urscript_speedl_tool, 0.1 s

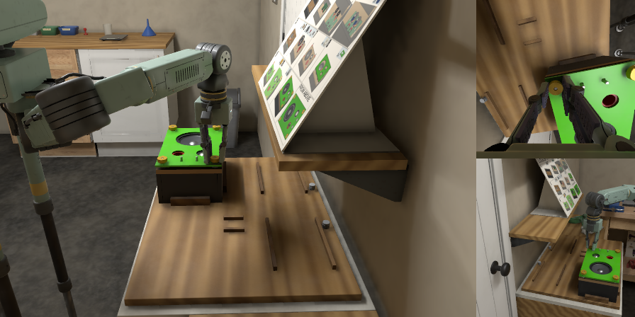R -59 436 924, 0 100 0, -98 0 18, 23. Base. Camera 590, 0 44 90, 100 0 0

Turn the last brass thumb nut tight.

speedl(in_tool([0.000, 0.000, 0.000, 0.00, 0.00, 0.04]), a=5)
rq_move(255)
set_base([0.000, 0.000, 0.00])
